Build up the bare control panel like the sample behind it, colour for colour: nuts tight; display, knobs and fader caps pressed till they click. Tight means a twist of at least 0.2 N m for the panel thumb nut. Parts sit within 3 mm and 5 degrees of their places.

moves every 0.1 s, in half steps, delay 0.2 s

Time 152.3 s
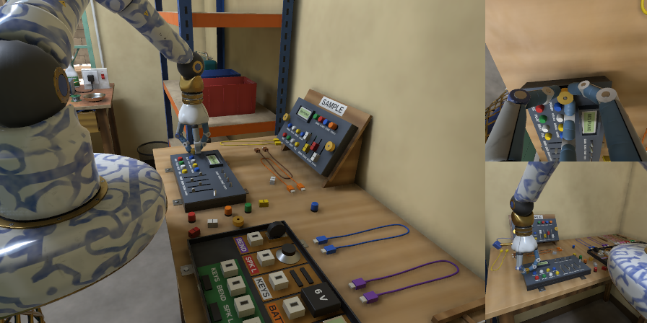C526 R465596475500600500594500466017t500482644i516503644m490513644e422480430

R498496501500520500500i474494484m515475483
R500500500500498500500i476491484
hold
hold
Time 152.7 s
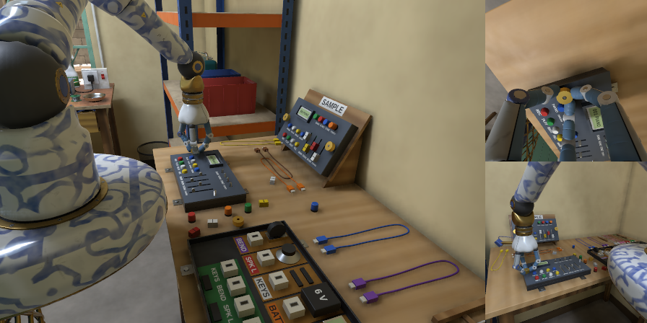C526 R465595475500600500587500450017t500481644i512509644m491512644e420482431

Ri477491485m515475483
hold
R498498501500498500500t500516492i481492488m517480485
R498498501500462500500t500507497i491496496m507492495
R500494500500418500500t500499500i500500501m499500500
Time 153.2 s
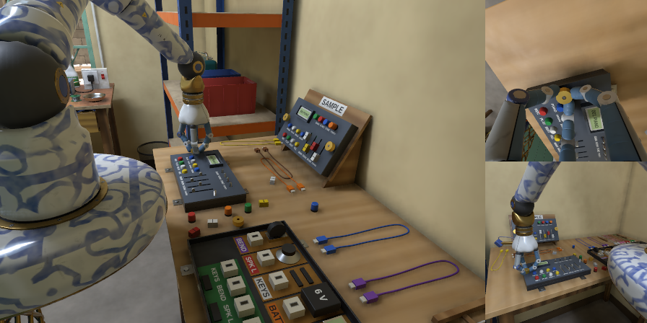C526 R465595474500600500589500454016t500481644i511509643m490511644e420482430

R500480496500430500500t500499500i501500500m499501500
R505464487500474500500t500498500i502500500
R518466452500514500500t500499499i502500499m499501499
R536480414500540500500t500497501i506502501m494502501
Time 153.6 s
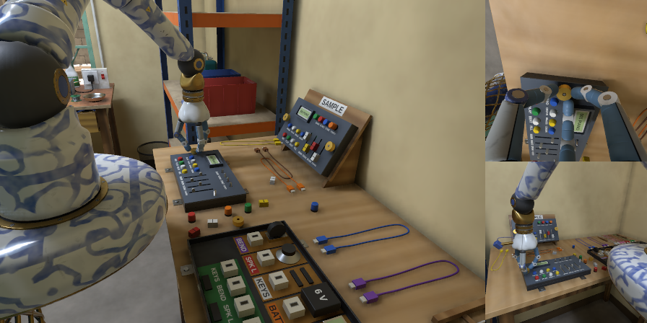C526 R466593474500600500600500494020t500478645i512510644m488512644e424478429

R549492390498550501500i508502502m491502502
R552498380498552501500t500498502i507502502m492501502e522466475
R553500378497552499500i505502501m494500501
R553498378497552499500t500499501i503501501m497500501
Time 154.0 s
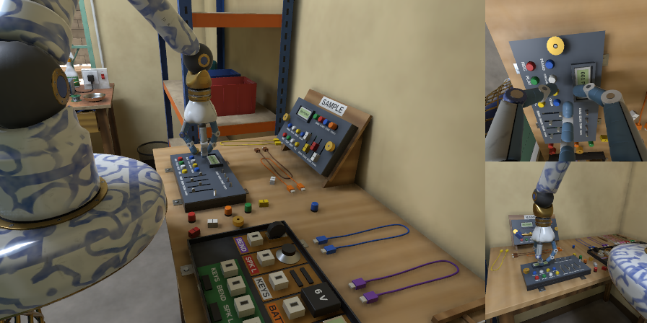C526 R474589455499600500594501466029t500476645i518512645m482513645e427469423

R553500378500552500500m498500501
R553500378500552500500t500499500
R553500378497552499500e546490481
R554500380497550499500i501500500e550496484
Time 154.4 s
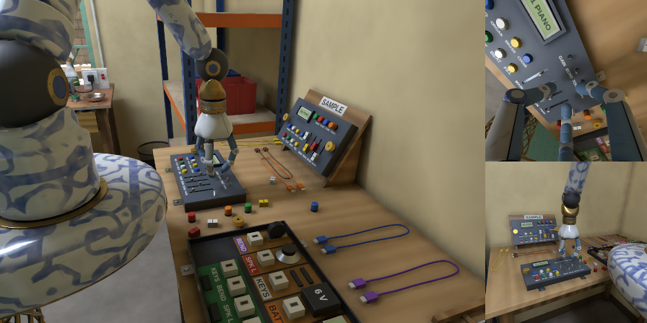C526 R485589428500600501573501432035t500475647i522513646m478513647e435462416

R551504383497550499500e558500483
R547510389498552501500e563506485
R532524424498552501500e555520500
R515536465500550500500e537530514
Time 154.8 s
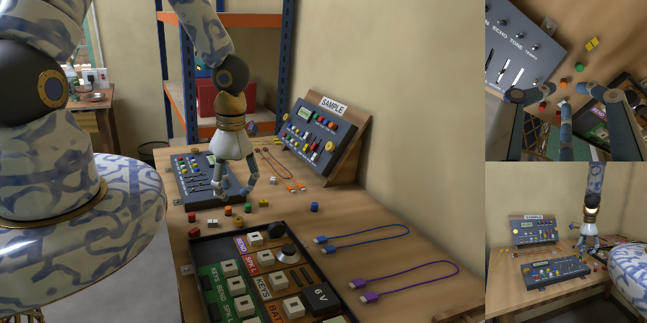C526 R496589402500600500542500409036t500474646i522513646m478513647e448460411

R504528489499532498500e520524515
R501512497497512499500e506510508
Re501502502
hold
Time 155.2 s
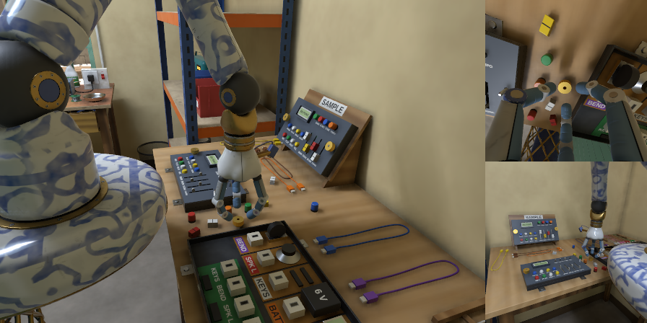C526 R499595394500600500513500401036t500474646i523513646m478513647e457465412

hold
hold
R499510503
R497524503
R498530501
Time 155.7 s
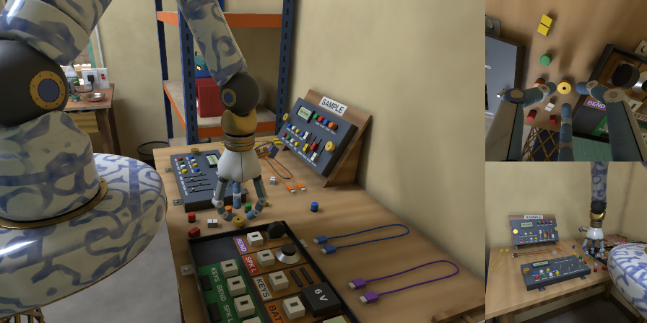C526 R499595394500600499513499401036t500474646i523513646m478513647e457465412

R498526501t500503500i498499500m503498500
R500514500t500508500i493496500m508495500
Rt500511500i490494500m510494500
R499500498t500503499i496498499m504497498
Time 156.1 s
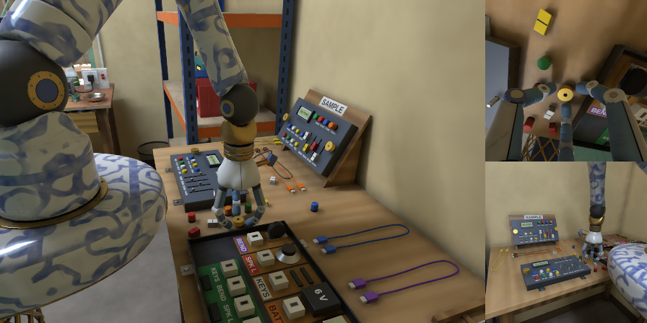C526 R499601395500600499513499401035t500475646i522513646m478513647e461469414

Rt500506497i492495496m509495495
R500500500t500511494i486492492m514492491
R500496500t500513495i485491492m515491492
R500476500
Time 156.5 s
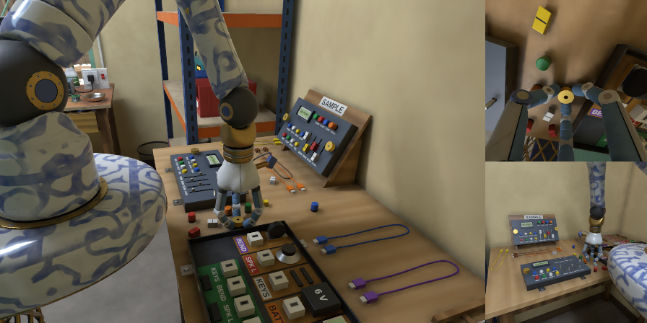C526 R499602394500600499513499401021t500481646i516509646m485509646e461469414

R500454500502494499500t500512495
R500452500500460500500
R500460500500426500500t500512494e480468476
R501466502500406500500e489470470
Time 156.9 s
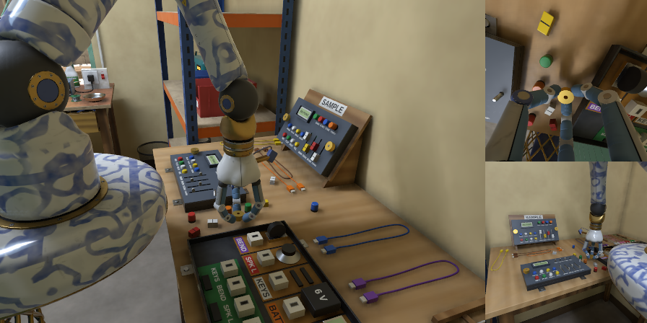C526 R499596395500600500515500401018t500482646i515509646m486509646e458465412

R499470503498396501500
R501474506498394501500
R503476512500394500500
R501478517500394500500
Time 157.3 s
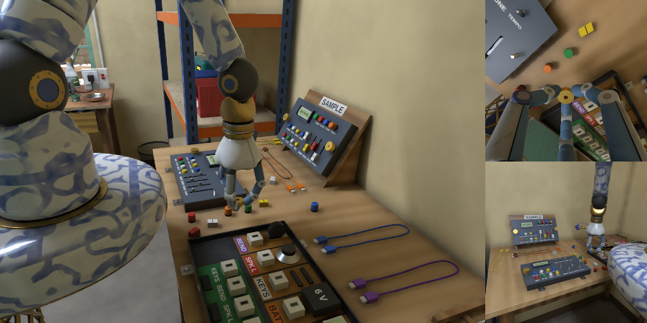C526 R498589395500600500573500432018t500483646i515509646m486509646e455458405

R501484522500396500500
R503490525500396500500m512490493
R503494527500394500500e505494487
R501496528500394500500
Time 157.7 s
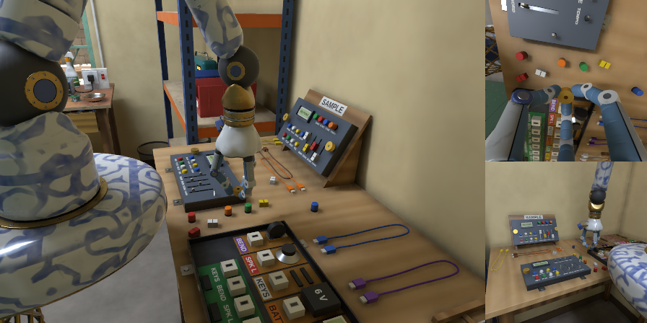C526 R499584398500600500600500505018t500483646i515509646m486509646e455453398

R500498529500396500500
R501498528500396500500
R501498528500394500500
R501498528500394500500
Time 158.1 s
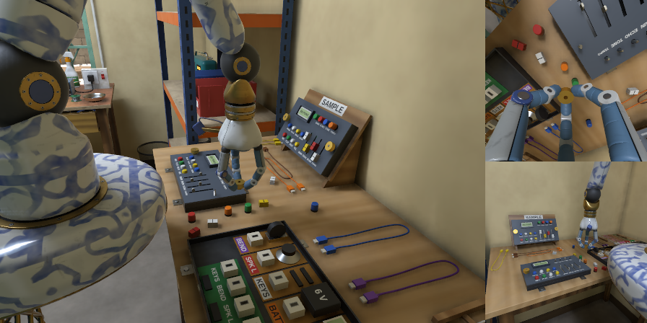C526 R499583404500600500565500576018t500483646i515509646m486508646e457452394

R501498528500396500500
R501498526500396500500e510502493
R501498526500394500500
R501498528499394498500
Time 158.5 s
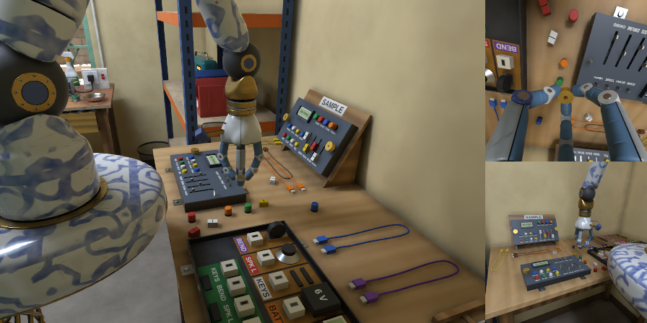C526 R500583411500600500491500600018t500483646i515509646m486508646e460452391

R501498528501396497500
R501498528502396499500
R501496528500394500500
R501498528500394500500i487490493
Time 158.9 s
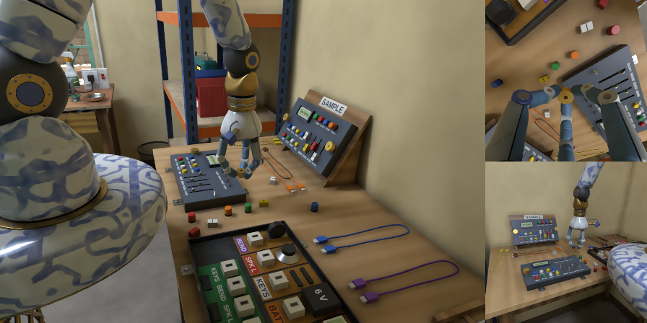C526 R500583417500600500422500562018t500483646i515509646m486508646e463453390

R500498524500402500500e517506494
R501498513500440500500
hold
R500500500502498499500
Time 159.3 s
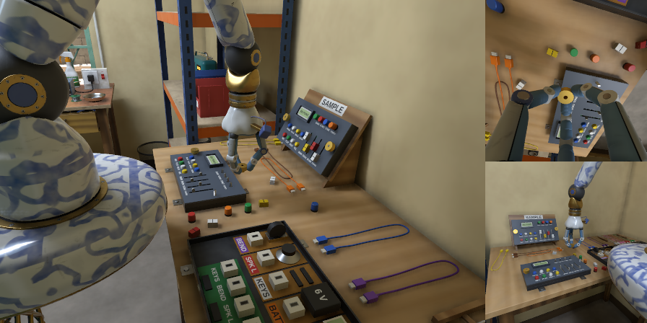C526 R500583422500600500401500488018t500482646i515508646m486508646e468454387

hold
hold
B499500500
B490498500
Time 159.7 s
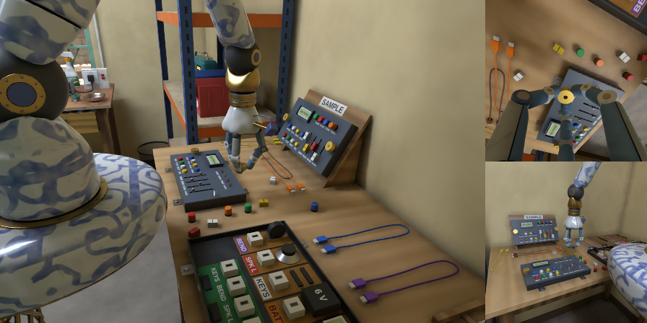C526 R500583423500600500402500479018t500482646i515508646m486508646e468454387

B476495500
B464492500
B462492499
B470494499
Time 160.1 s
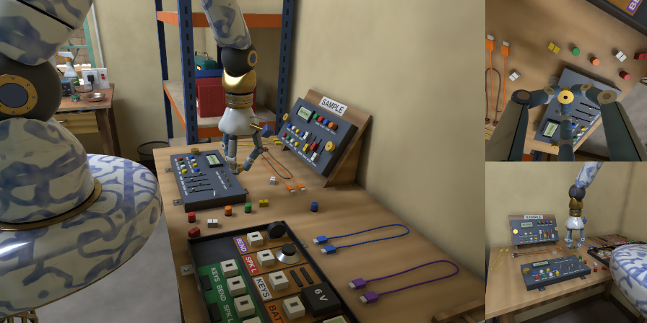C526 R497583421500600500402500479018t500482646i515508646m486508646e464454385

B485497500
hold
R503502503498500501500
R500500500t500513493i487491492m511490493
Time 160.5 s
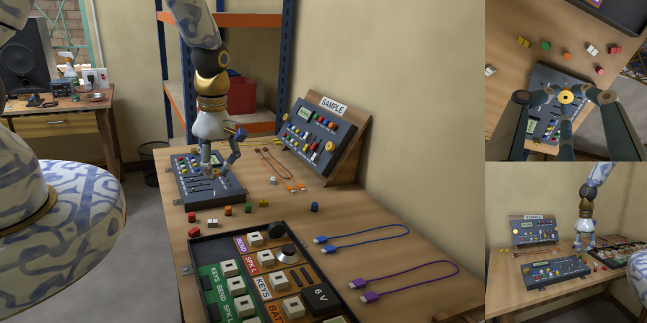C526 R485582414500600501402501480018t500482646i515508646m486508646e453454378

hold
hold
hold
R498508501500470500500
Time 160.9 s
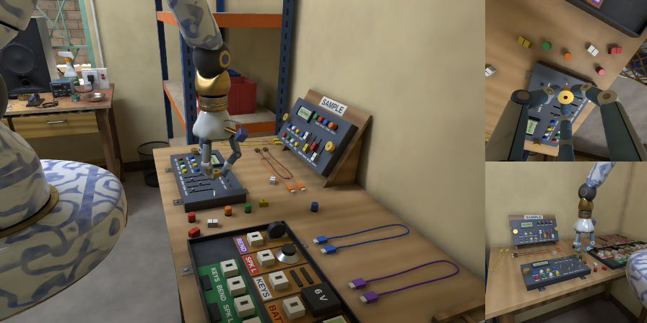C526 R485583414500600500402500480018t500482646i515508646m485508646e453454378

R496516500500440500500
R496518500500428500500
R496518500500434500500e532512479
R496510500502460499500e526510480
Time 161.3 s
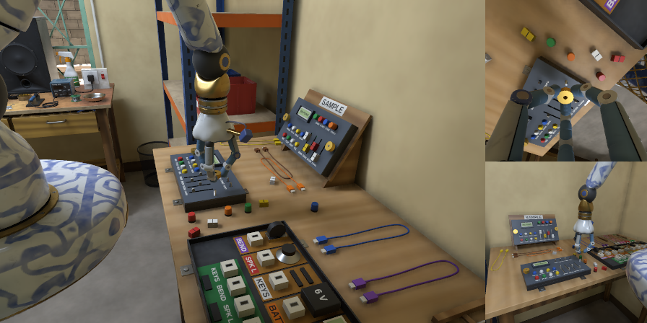C526 R485584414500600500409500458018t500482646i515508646m485508646e456455378

hold
R497500499500498500500
R500500500
hold
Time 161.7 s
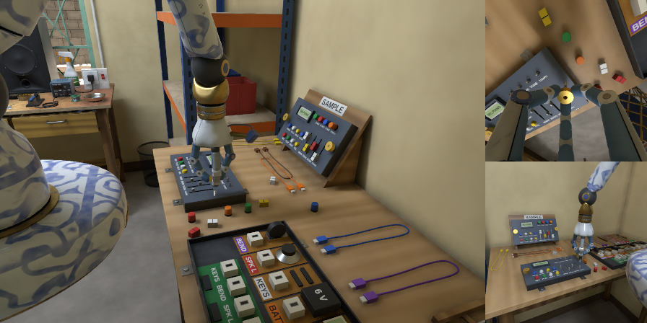C526 R484587414500600500427500432018t500482646i515508646m485508646e460457375

R500504500t500513494i488490493m512491494
R499508498
R500510500
R500510500
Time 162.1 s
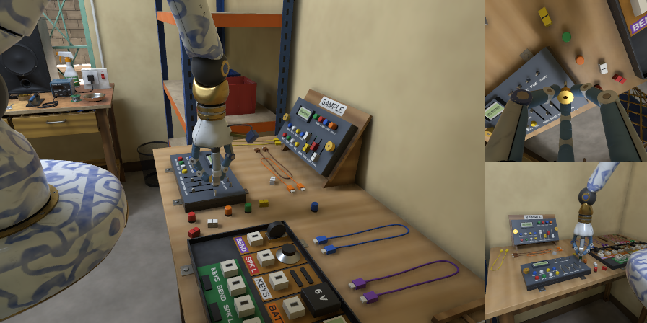C526 R484587414500600500427500432018t500482646i515508646m485508646e460457375

R500512500e513508499
R500512500e514510496
R502510499
R500510500
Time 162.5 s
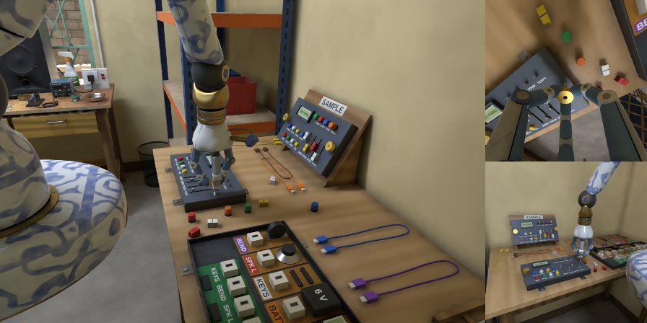C526 R484590414500600500427500432018t500482646i515508646m485508646e462459375

R498510501
R500510500
R500510500
R500510500
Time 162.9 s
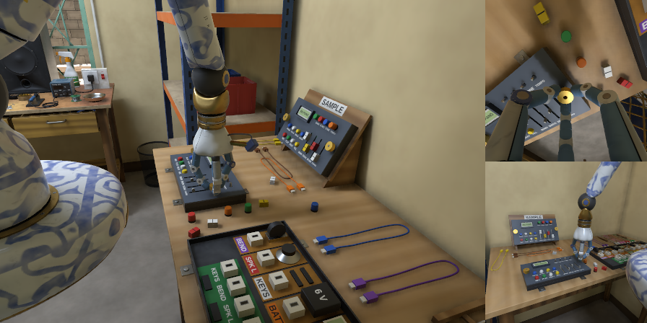C526 R484592414500600500427500432018t500482646i515508646m485508646e464460376

R500510500
hold
R500500500
R500500500
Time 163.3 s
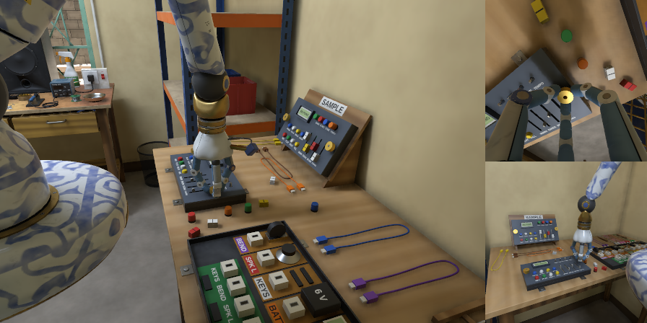C526 R484595414500600500427500432018t500482646i515508646m485508646e465462377

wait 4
R500500500500508500500
R499500498500548500500t500517491i484488490m516489490
R501500497501590502500i483488489m517488489
R501500497501608502500t500518491
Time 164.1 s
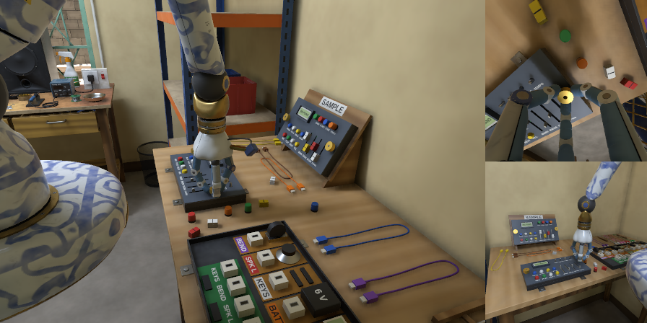C526 R484595414500600500422500437018t500482646i515507646m485508646e464462377

R501498497500612500500
R501498497500614500500
R503500497501614502500e472498530
R503498497501614502500
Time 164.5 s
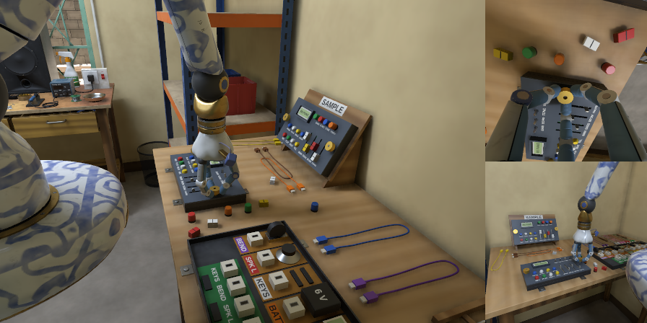C526 R484594414500600500401500513018t500482646i515508645m486508646e460461382

R501498497498614501500i484487489m517486488
R501500497498614501500
R501498497501614502500
R500498496501614502500
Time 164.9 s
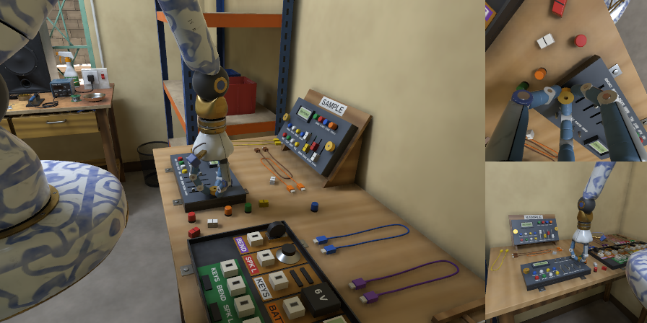C526 R484594414500600500445500584018t500483645i515508646m485509646e454460388

R500498496500614500500
R499498498498614501500
R499498498501612502500
R499498498501612502500e470508531
